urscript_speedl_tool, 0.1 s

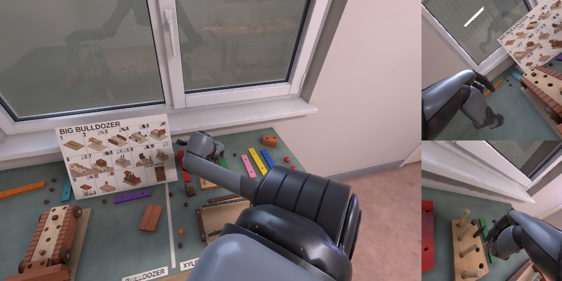R 6 616 556, 0 100 1, 53 -1 85, 2, tips 17 37 123, 24 55 124, 6 55 124, -13 42 57. L -652 551 179, -8 94 33, 24 34 -91, 35, tips 17 -11 123, 27 -81 125, 6 -44 75, -13 -41 67. Base. Head -58 42. Camera 727, 0 67 74, 100 0 0

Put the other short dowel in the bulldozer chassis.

speedl(in_tool([0.060, -0.109, -0.156, -0.02, -0.02, -0.28]), a=5) # right
rq_move(254) # right
set_thumb([0.000, 0.000, 0.000]) # right
set_index([0.000, 0.000, 0.000]) # right
set_middle([0.000, 0.000, 0.000]) # right
set_ring([0.000, 0.000, 0.000]) # right
speedl(in_tool([0.000, 0.000, 0.000, 0.00, 0.00, 0.00]), a=5) # left
rq_move(162) # left
set_thumb([0.000, 0.000, 0.000]) # left
set_index([0.000, 0.000, 0.000]) # left
set_middle([0.000, 0.000, 0.000]) # left
set_ring([0.000, 0.000, 0.000]) # left
set_base([0.000, 0.000, 0.00])
set_head([0.00, 0.00])
